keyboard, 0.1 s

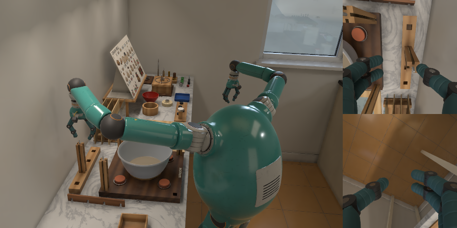R 420 843 1877, 0 100 1, -88 0 -47, 34, tips 0 -26 145, 12 25 146, -12 25 146. L -373 735 1202, 1 100 0, -100 1 9, 51, tips 0 35 145, 12 -34 146, -12 -34 146. Base. Camera 1847, 2 46 89, 100 -3 0

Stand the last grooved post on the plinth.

L> a8 f4 w6
